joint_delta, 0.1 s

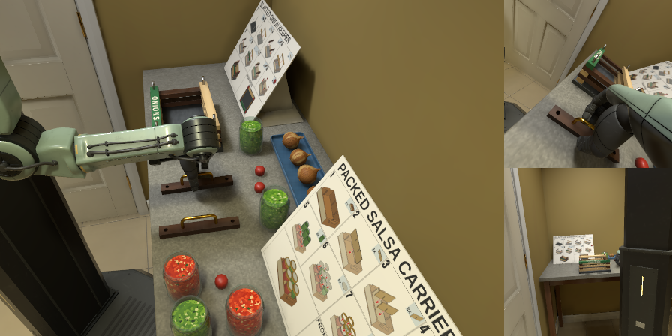R joints -33 -7 101 37 -96 -90, 267 266 33, -1 -1 -100, -59 80 0, 35, tips 19 29 149, 30 83 150, 8 83 150, -13 48 80. Torso joints 828. Base. Camera 674 -303 711, -28 68 -68, 91 40 2

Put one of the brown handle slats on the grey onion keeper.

R500499480498519486500t500500500i500501500m500500500r500500500 B500500500
